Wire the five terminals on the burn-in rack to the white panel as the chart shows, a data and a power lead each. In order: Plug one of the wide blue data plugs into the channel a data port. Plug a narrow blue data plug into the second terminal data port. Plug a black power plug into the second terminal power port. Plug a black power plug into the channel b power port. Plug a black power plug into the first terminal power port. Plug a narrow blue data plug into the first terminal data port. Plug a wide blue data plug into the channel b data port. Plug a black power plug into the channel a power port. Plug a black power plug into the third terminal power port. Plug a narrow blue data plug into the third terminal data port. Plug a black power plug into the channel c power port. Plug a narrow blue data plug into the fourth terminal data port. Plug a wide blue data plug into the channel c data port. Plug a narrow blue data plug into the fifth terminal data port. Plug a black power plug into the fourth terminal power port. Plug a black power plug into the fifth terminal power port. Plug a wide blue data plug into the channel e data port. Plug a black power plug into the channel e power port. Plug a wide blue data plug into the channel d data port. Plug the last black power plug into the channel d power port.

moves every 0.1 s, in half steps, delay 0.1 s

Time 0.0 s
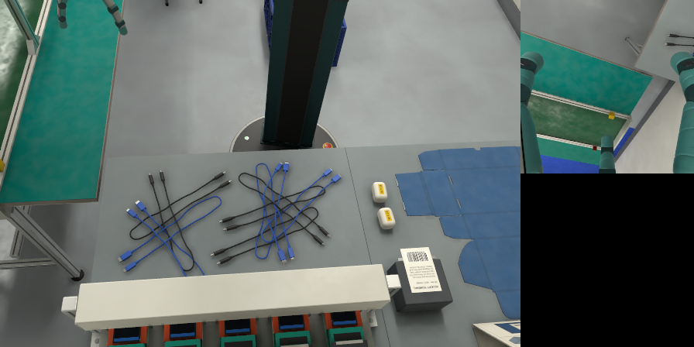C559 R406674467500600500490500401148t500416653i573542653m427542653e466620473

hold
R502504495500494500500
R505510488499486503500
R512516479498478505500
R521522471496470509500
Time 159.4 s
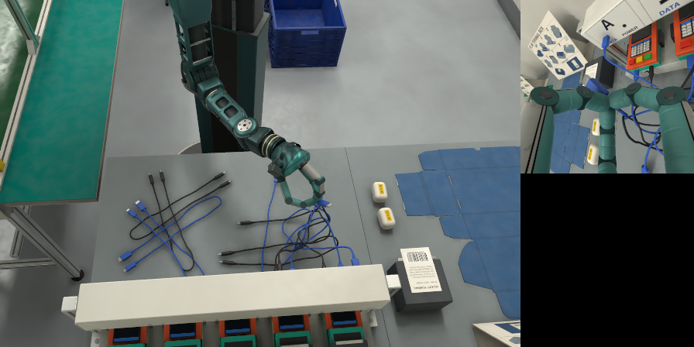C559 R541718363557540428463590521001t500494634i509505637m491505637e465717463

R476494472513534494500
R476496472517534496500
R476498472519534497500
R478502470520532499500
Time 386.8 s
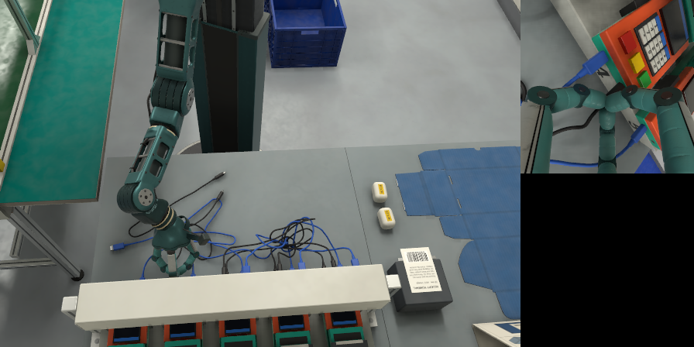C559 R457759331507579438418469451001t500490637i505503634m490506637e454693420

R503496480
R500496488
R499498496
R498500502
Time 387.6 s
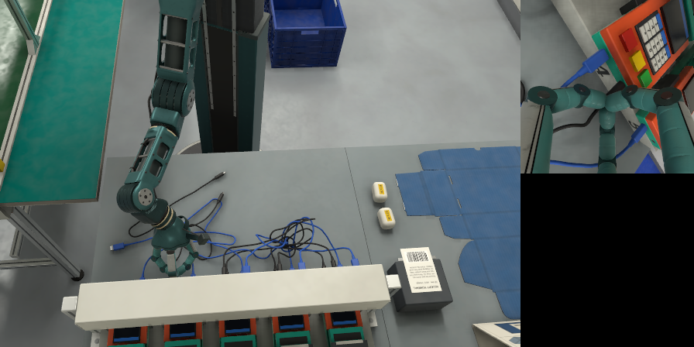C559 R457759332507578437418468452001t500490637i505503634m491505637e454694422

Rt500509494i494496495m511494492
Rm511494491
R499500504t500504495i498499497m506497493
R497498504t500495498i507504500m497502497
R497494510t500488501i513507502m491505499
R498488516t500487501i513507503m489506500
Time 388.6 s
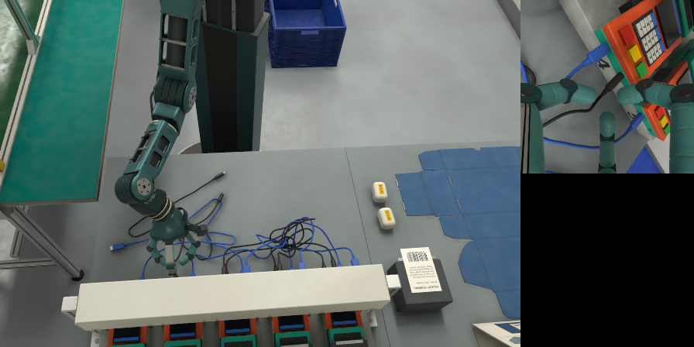C559 R456753337507578437418468452027t500478636i519511637m481511636e455697428

R500500500
hold
hold
hold
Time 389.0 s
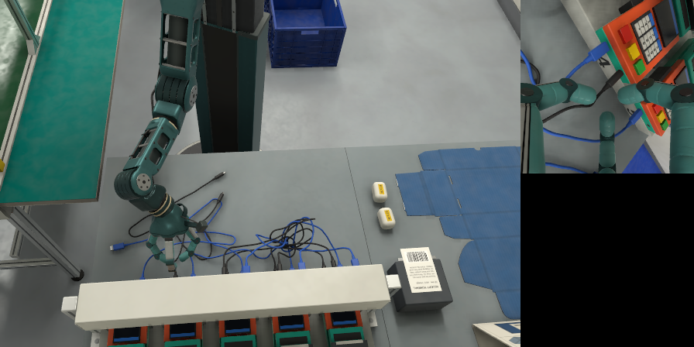C559 R456753337507578437418469452028t500478636i519511637m481511637e455697428

R500480516t500495500i505503500m496503500
R497460534t500489501i510506501m491505501
R494440554t500487506i514508508m487508508
R495428562t500488510i512507510m488507510
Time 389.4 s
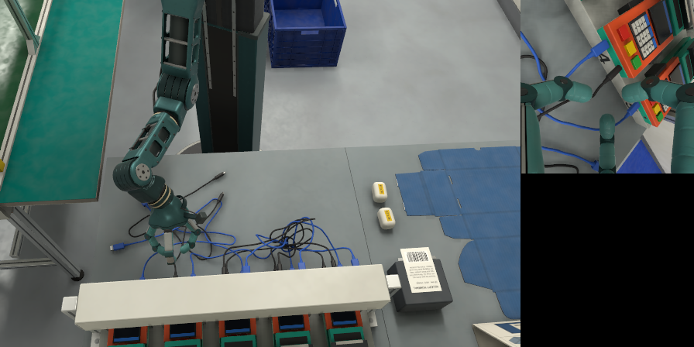C559 R456745343507578437418468452047t500468638i527516639m473516639e456700434

R496440554493492505500
R497462536484482510500
R496478524480476511500
R497482520480474513500
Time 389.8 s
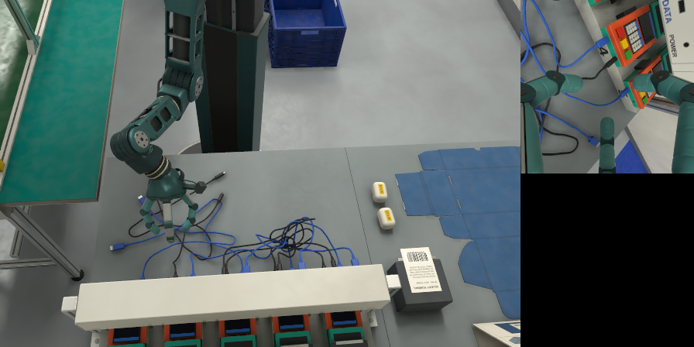C559 R455736352510572431426459447063t500461647i535520647m465520647e458703443

R499484518480472515500
R499484520480472515500t500498500
R501486522480472515500
R501486522481472517500
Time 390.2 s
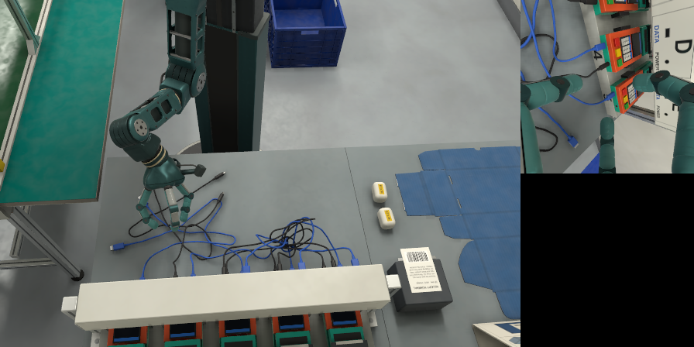C559 R455732356516564425441445441064t500460647i535520647m465520647e458704447

R501488522481472517500
R503488521483472518500
R505492523483472518500
R507494523485472518500
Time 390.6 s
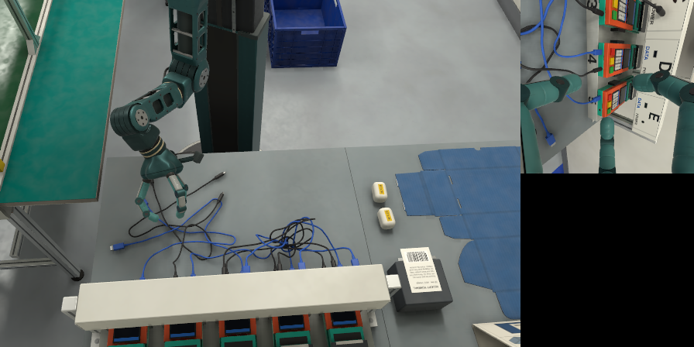C559 R456729361525556421462430439064t500459647i535520647m465520647e460705452

R507498523487472518500
R507500523487470518500
R509504522489470517500
R511508522491468517500
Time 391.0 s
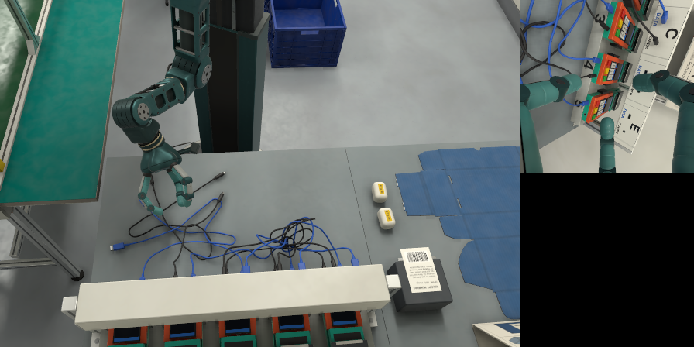C559 R458729366537552423489420441064t500459647i535520647m465520647e462706457

R511508520491468517500
R511510520493468517500
R510512518495468518500
R511514518495466518500
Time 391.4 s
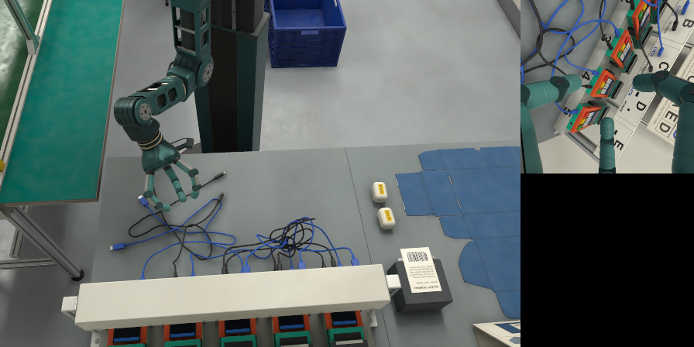C559 R461731371548553430513417445064t500459647i535520647m465520647e462706458

R512516516496466516500
R512516514498466516500
R512516514500466516500
R512518512500466516500
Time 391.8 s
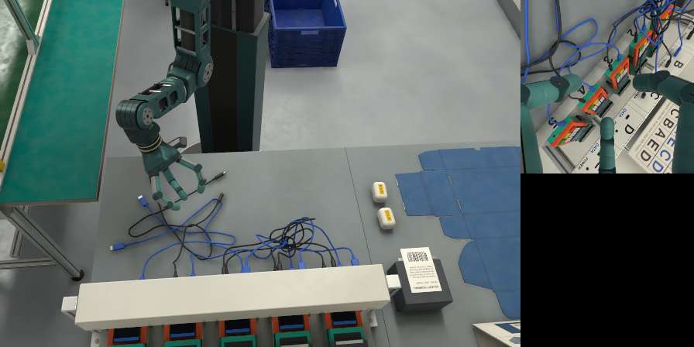C559 R463735374558558443536419453064t500459647i535520647m465520647e462706457

R512518512502466514500
R513518510502466512500
R513520510504466513500
R513522508504466515500
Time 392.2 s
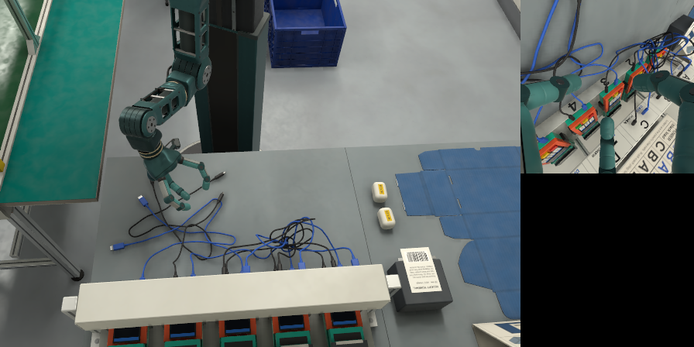C559 R466739377564565460554424464064t500459647i535520647m465520647e461705454

R513520506506466513500
R513522506508466513500
R513522506508466513500
R514522504508466513500
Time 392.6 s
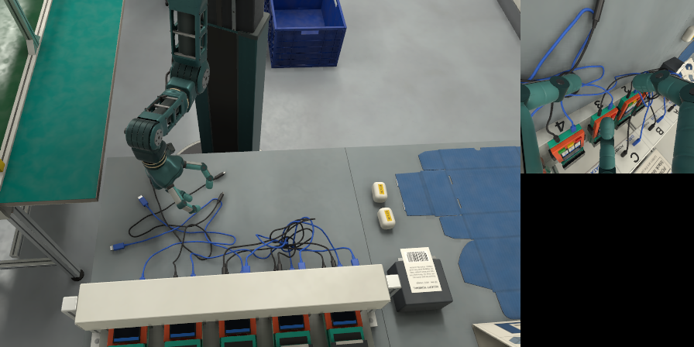C559 R469744379565573480569432476064t500459647i535520647m465520647e461704449

R514522502510466512500
R514524502514468512500
R516524502516470515500
R516524502516470515500
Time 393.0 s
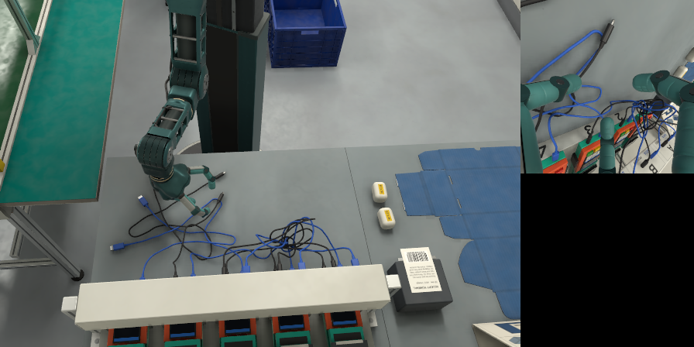C559 R472750381560580503580441488064t500459647i535520647m465520647e462703441

R516524502518470517500
R514524500518472517500
R516522500519476519500
R516520500519478521500
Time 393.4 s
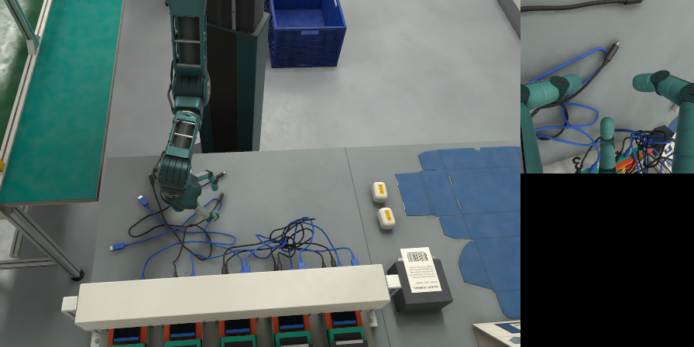C559 R475755382547585526588452498064t500459647i535520647m465520647e464700432

R516518502519478523500
R516516502519478523500
R516514504517480523500
R514512502515484520500
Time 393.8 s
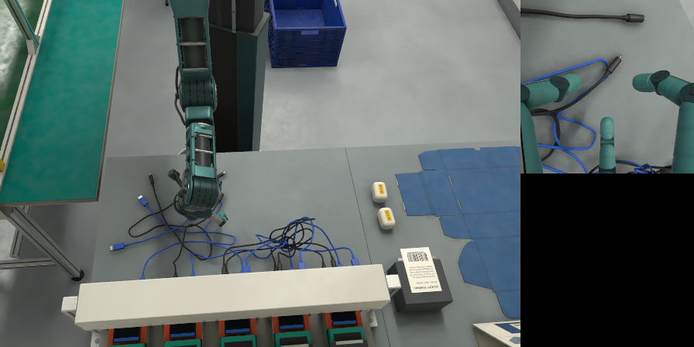C559 R478759383527586544594467507064t500459647i535520647m465520647e470696423

R511512494510490514500
R508512485505494509500
R504508488
hold
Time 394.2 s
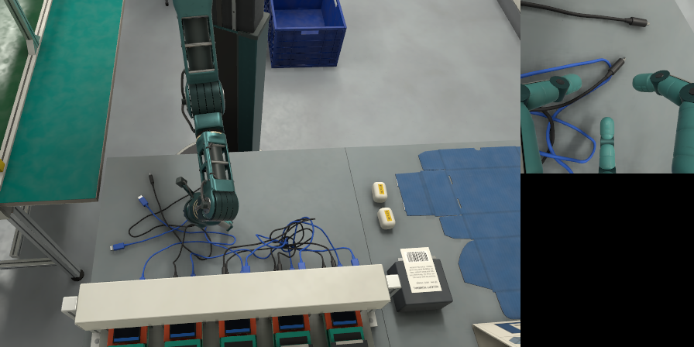C559 R479761381518585550596474511064t500459647i535520647m465520647e474692418

hold
hold
R507500519499496496500
R517500537497494491500
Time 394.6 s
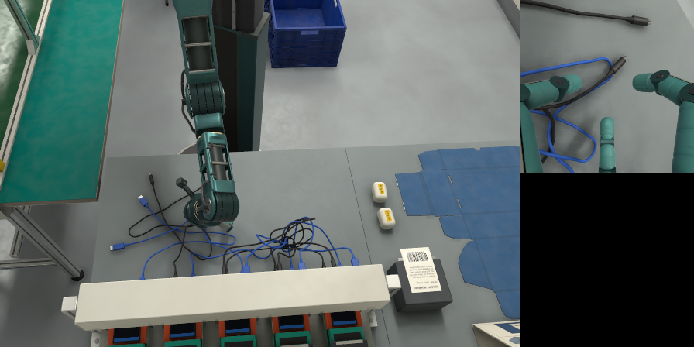C559 R480761382518585550595473512064t500459647i535520647m465520647e474693419

R519500547498492490500
R519498547498492488500
R517500547498492488500
R518500545498492490500
